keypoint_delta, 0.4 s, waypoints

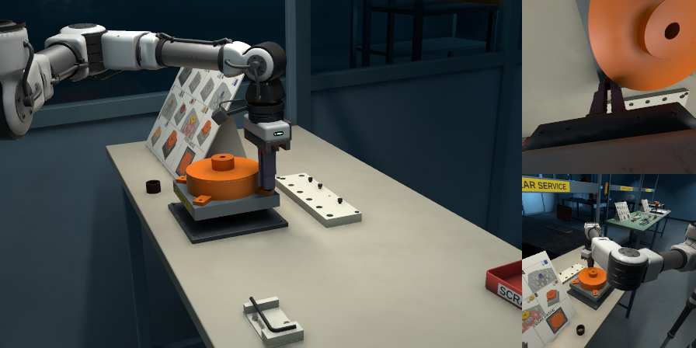R 1 402 1111, 0 100 0, -38 0 93, 8. Base. Camera 490, -1 33 94, 100 3 0

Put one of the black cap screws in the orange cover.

R501502499494500484507500517 B500500500
